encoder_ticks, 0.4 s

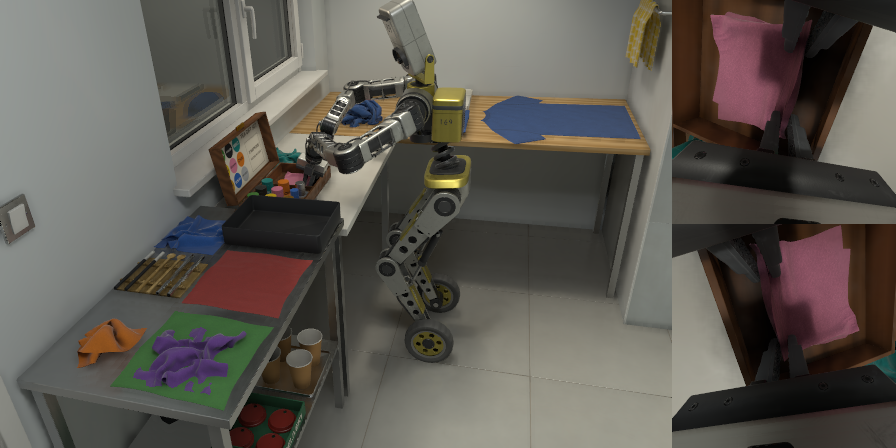R joints 84 -1 -100 85 66 -70 0, 448 117 31, 32 15 -94, 95 0 32, 13. L joints 69 60 -83 116 65 -67 -32, 447 210 30, 32 -15 -94, -95 0 -32, 12. Torso joints 359. Base. Camera -242 2148 959, 25 -84 -48, -96 -26 -5
3007,2036,910,3010,2802,1250,2049,13,2838,2729,1103,3372,2784,1280,1680,12,359,0,0,2048

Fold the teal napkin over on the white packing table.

3006,2039,925,3006,2842,1241,2030,22,2850,2724,1107,3361,2835,1253,1664,22,362,0,0,2048
